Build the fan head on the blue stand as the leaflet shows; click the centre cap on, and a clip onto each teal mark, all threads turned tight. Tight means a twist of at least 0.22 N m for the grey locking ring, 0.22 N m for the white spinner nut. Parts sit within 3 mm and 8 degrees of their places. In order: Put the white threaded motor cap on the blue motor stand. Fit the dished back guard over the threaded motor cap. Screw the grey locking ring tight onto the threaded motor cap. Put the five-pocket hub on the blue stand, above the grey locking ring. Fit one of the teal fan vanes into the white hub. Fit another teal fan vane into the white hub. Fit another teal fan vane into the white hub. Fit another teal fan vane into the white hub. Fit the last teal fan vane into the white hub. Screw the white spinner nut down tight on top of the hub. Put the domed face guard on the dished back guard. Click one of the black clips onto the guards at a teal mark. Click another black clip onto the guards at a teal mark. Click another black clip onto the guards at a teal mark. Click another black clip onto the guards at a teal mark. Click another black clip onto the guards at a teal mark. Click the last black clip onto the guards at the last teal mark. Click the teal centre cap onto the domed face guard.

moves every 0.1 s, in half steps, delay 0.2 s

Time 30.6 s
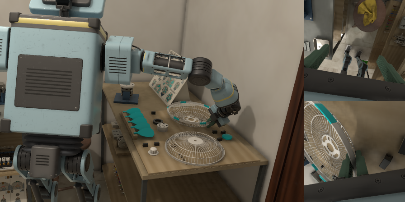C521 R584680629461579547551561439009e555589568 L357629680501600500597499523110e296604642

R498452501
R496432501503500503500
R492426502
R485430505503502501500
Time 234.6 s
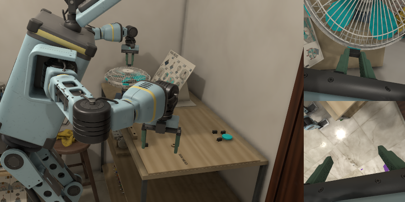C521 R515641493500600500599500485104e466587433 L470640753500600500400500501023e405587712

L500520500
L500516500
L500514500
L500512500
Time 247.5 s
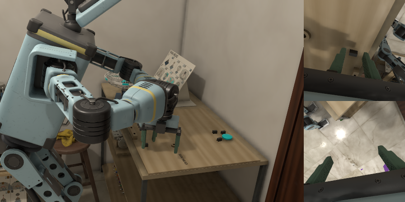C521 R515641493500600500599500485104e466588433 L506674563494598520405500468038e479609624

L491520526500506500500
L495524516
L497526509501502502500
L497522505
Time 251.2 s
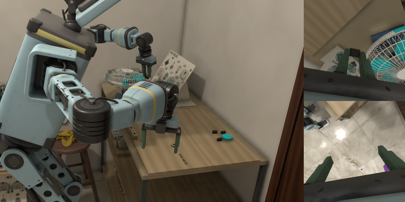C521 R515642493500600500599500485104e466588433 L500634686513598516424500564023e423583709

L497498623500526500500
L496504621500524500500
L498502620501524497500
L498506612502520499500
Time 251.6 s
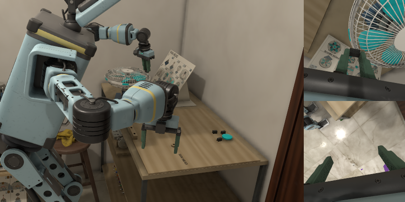C521 R515642493500600500599500485104e466587433 L500633714516598512437501578023e414583711

L498514593502516499500
L500522567502512499500
L501526537
L502524512500502500500
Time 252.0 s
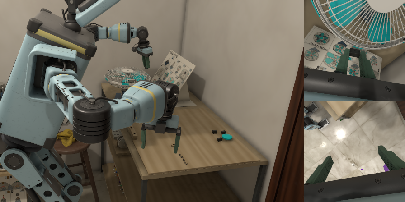C521 R515641493500600500599500485104e466587433 L499636734518598510448500585023e414584711

L500516500
hold
hold
hold
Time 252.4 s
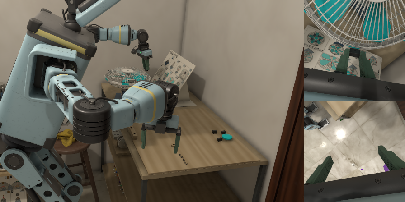C521 R515641493500600500599500485104e466587433 L499639736518598510448500586023e414585711

hold
hold
L501498497
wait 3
L506510500500504500500
L511522501500506500500
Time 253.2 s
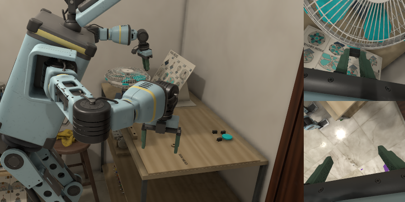C521 R515641493500600500599500485104e466587433 L499639735518598510448500586023e414585711

L509526501
L504522501503502501500
L501518502
L500514500
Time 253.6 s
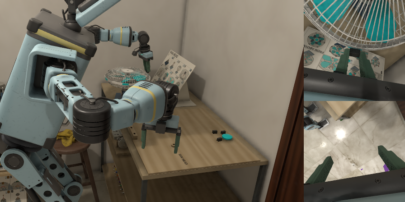C521 R515642493500600500599500485104e466587433 L501643736518598510451500587023e416586711

L500512500
L502512499498500501500e504496499
L504514501495500506500
L508516504492500513500
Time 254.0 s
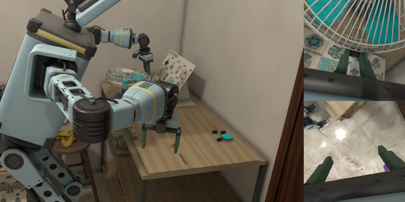C521 R515641493500600500599500485104e466587433 L501647736517598510451500587023e417587710

L508522506491500518500
L508524504491500518500
L503524501
L498522501
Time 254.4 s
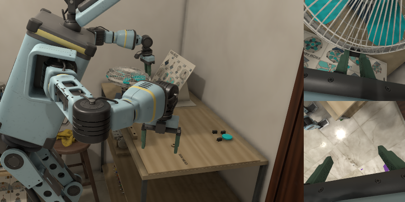C521 R515642493500600500599500485104e466587433 L503650736508600504451500587023e427588708

L496522501501500502500
hold
hold
L498512501
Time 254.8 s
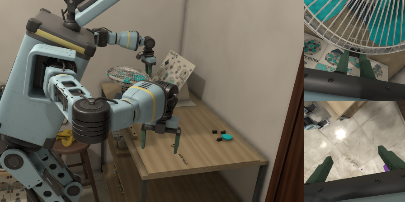C521 R515642493500600501599500485104e466587433 L503651736506600503451500587023e428588707

L497504499502500499507
L493492498505500490500
L489480497509500482500
L486470494512500479500
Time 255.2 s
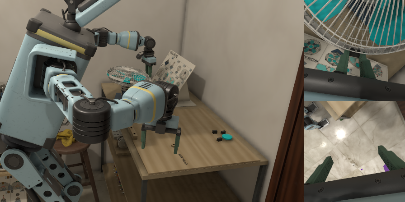C521 R515642493500600500599500485104e466587433 L503651736507600504451499587023e425588708

L487466492512500479500
L492478496506502486500
hold
L500500500500500500500
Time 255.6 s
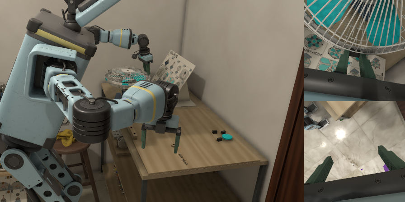C521 R515641493500600500599500485104e466587433 L500645735522597513451499587023e413586711

hold
hold
hold
hold
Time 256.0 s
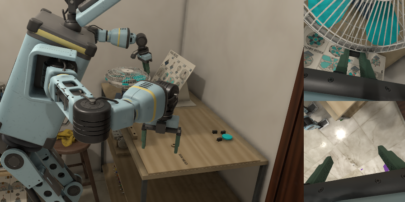C521 R515641493500600500599500485104e466587433 L500645735523597513451500587023e413586711

L500486500499500503490
L498472501497498505500
L496472501495496506500
L492484502495496506500
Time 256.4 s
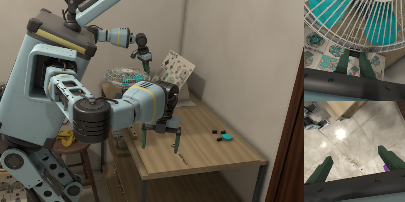C521 R515641493500600500599500485104e466587433 L500642735521597512451500587023e413585711

L494492502
L498498501499498503500
L500500500
hold
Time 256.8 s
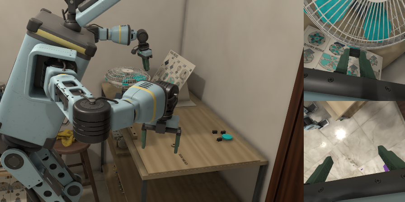C521 R515641493500600500599500485104e466587433 L499639735518598510449500586023e414585711

hold
L508510499500504500500
L513522500500506500500
L510526499
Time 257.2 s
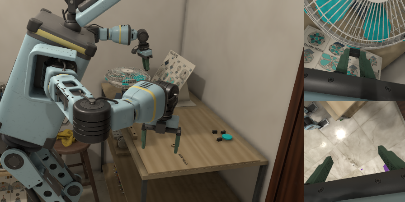C521 R515641493500600500599500485104e466587433 L499639735518598510449500586023e415585711

L504524501502502499500
L501518502
L500514500
L500512500
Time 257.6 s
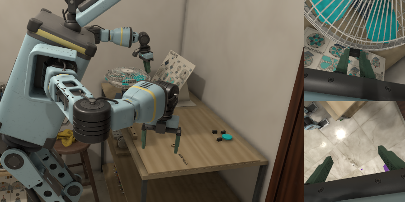C521 R515641493500600500599500485104e466587433 L501645735518598510452500587023e416586711

L500512500499500503500
L504514501496500508500
L508518504492500513500e543498491
L510522505491500518500
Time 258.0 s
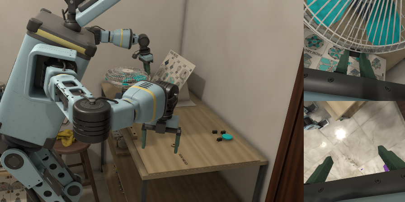C521 R515641493500600500599500485104e466587433 L501647736517598510452500587023e419587710

L508522504492500515500
L503524501495500510500
L498524501
L496526499
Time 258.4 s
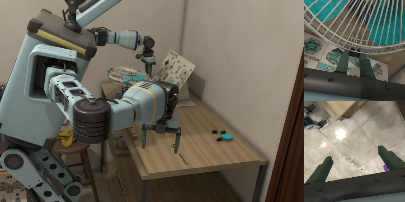C521 R515641493500600500599500485104e466588433 L503651736506600503451500587023e428588707

hold
hold
hold
L497514499
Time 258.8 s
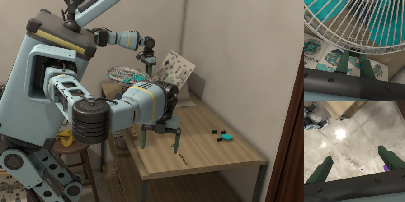C521 R515642493500600501599500485104e466588433 L503651736506600503451500587023e428588707

L497504499500500500507
L495492497506500492500
L490480495509500482500
L486470494512500477500
L485468492512500477500
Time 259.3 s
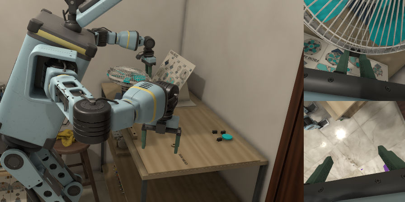C521 R516642493500600500599500485104e466588433 L502649736512599507451500587023e422587709

L489480493508500487500
hold
L499500496
hold
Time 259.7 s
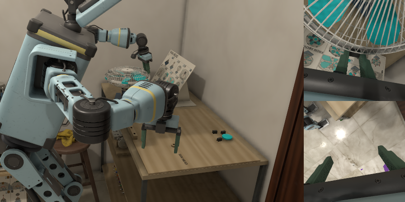C521 R515641493500600500599500485104e466588433 L501644735523596513451500587023e413586711

hold
L496494495501500496500
L494488494502500493500
L494490495503502495500
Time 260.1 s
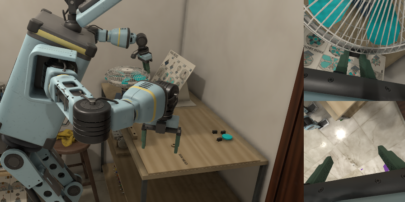C521 R515641493500600500599500485104e466588433 L500644735524596514451500587023e412586711

hold
hold
L499500498
L499502498
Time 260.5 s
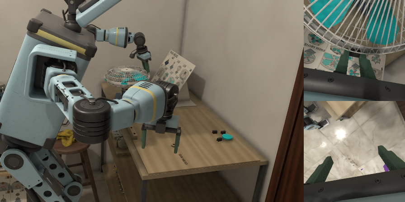C521 R515641493500600500599500485104e466588433 L500643735526595515452500588023e410586712

L502508499497500505500
L503516501495500510500
L503514501
L499506498497500503500
hold
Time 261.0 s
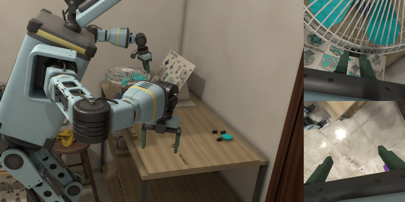C521 R515641493500600500599500485104e466588433 L501645735522597513452500587023e413586711

hold
L499508498497500505500
L502514499495500510500
L499512498
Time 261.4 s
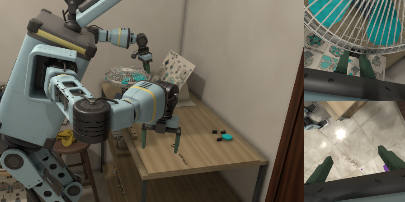C521 R515641493500600500599500485104e466588433 L501645735522597512451500587023e414586711

hold
L496502499
hold
L496502499
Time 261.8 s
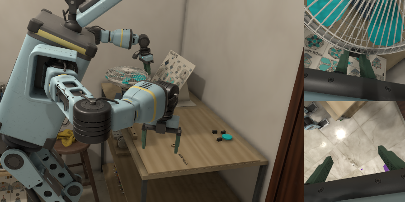C521 R516641493500600500599500485104e466588433 L502647735518598511452500587023e417587711

L496502499499500503510
L496502499499500503509
hold
hold
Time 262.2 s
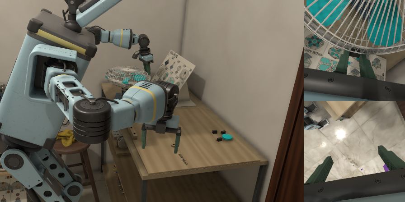C521 R515642493500600500599500485104e466588433 L501647735518598510451500587033e417587711

hold
hold
L500478500
L500456500
L499440498
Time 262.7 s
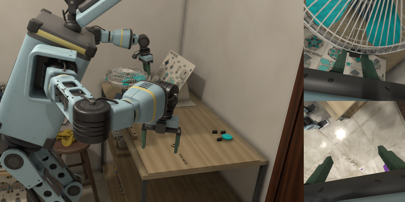C521 R515641493500600500599500485104e466588433 L501647735517598510452500587032e417586711

L498438494500496500500
L500448479500490500500
L501464458499486503500e502484499
L502480432497480505500e504486499
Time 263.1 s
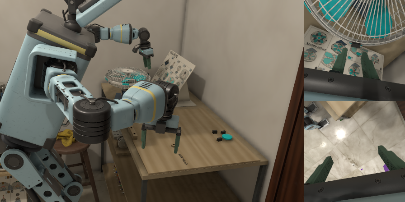C521 R515641493500600500599500485104e466588433 L501634734518598510450500586032e416583711

L501492410497474505500
L500500393495466506500
L500498387494460506500
L500500382494458506500
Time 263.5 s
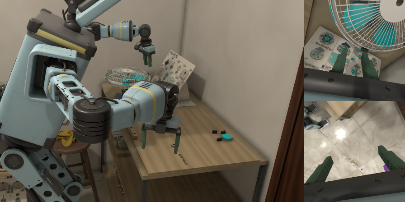C521 R515642493500600500599500485104e466588433 L501630715512599511433500574032e417582710

L502500382493456504500e541496489
L502502382491456505500e546490485
L500502380491454505500
L500500380490454503500
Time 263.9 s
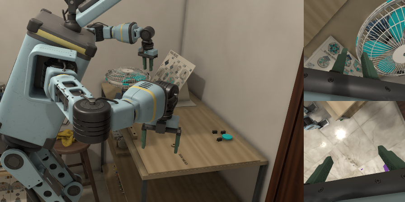C521 R515642493500600500599500485104e466588433 L501630692506599509415500552032e425581708

L500502380490456503500
L502500382492460502500
L504500386492464502500e558498471
L502500394494470500500e554494470
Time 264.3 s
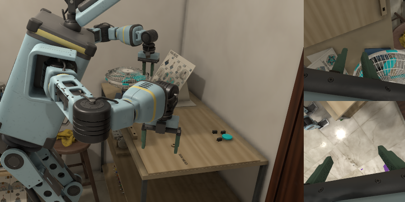C521 R515642493500600500599500485104e466587433 L502630666501600504402501521032e437581704

L503500409496476499500e547496470
L502498434496484501500e536498476
L501500458e522496485
L500502481498498501500e510500493
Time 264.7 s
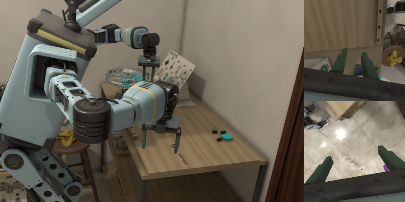C521 R515641493500600500599500485104e466587433 L502630644501600501400501500032e448580697

L500498494
hold
hold
hold
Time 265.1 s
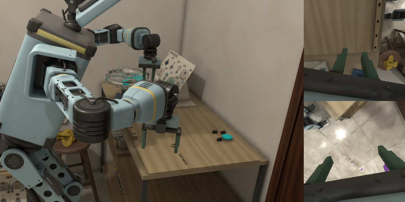C521 R515641493500600500599500485104e466587433 L502630640500600500400500498032e449580696

B500500504
B500500511
B501500520
B501501527
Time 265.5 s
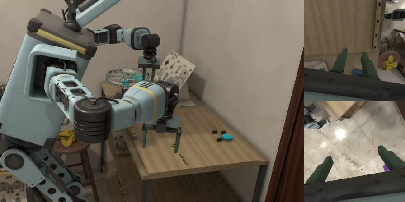C521 R516642495500600500599500487104e468587434 L501630642500600500400500497032e447580697

B501501535
B502501542
B502501549
B502501554
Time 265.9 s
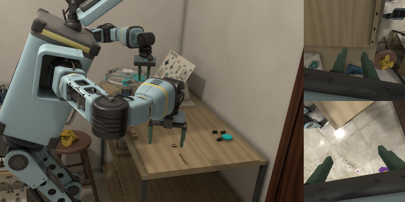C521 R523641508500600500600500497104e482587442 L493630653500600500401500487032e434580702

B502501560
B503501566
B503502570
B503502574
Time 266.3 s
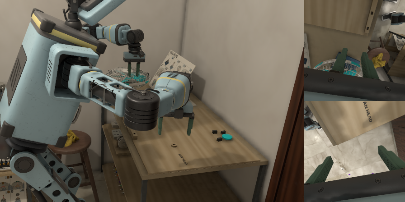C521 R533641532500600500599500515104e503587460 L476630669500600500405500469032e409580707

B503502578
B503502580
B503502582
B503502582
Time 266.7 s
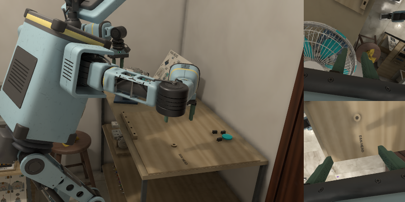C521 R538641565500600500593500538104e526587489 L451630685500600500415500448032e376580706

B503501582
B503501582
B503502580
B503502578
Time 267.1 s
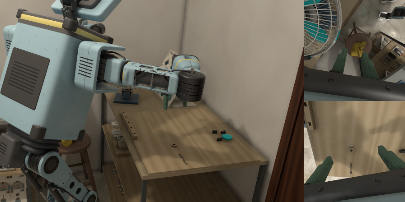C521 R534641601500600500580500560104e542587524 L420630695500600500431500428032e343580697

B502502574
B502502571
B502501566
B503501562
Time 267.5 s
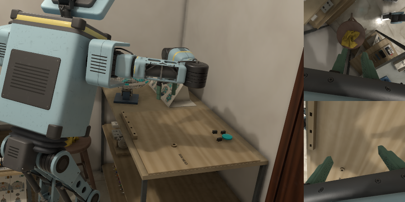C521 R523641632500600500565500576104e548587558 L391630698500600500449500414032e315580682

B502501556
B502501550
B502501543
B501501536
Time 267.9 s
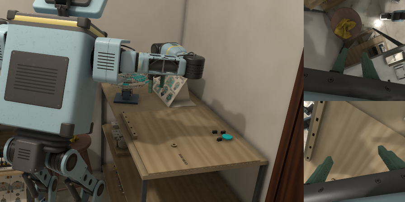C521 R509641655500600500549500587104e548587585 L366630695501600500466500406032e297580666

B501501528
B501500521
B501500513
hold
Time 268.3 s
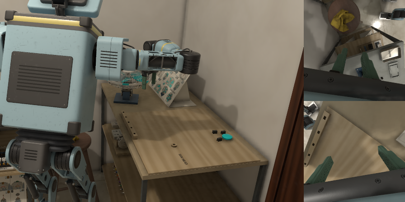C521 R502641663500600500542500591104e546587599 L357630692501600500473500404032e288580657

hold
hold
hold
hold
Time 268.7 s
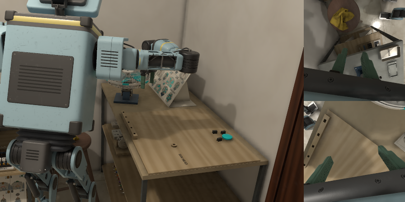C521 R501641664500600500541500591104e546587600 L356630692500600500474500403032e288580656

R520506491499504498460
R545512482499508496460
R570518469496516495460
R588522461495522491460
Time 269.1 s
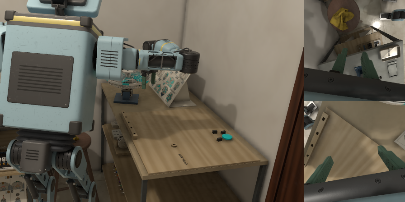C521 R506643662501600499544500590089e546587597 L356630692500600500474500403032e288580656

R601526455494526489460
R606528452492530488468
R610530450489536487500
R610530450488538487500
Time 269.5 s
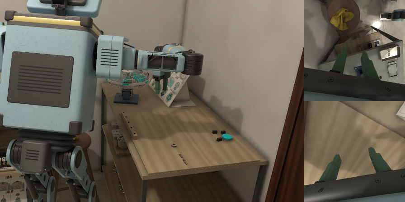C521 R530649652508599493563500577057e548585584 L356630692500600500474500403032e288580656

R610528448488536487500
R610528448488538487500
R608528449486538490500
R608528449484536490500
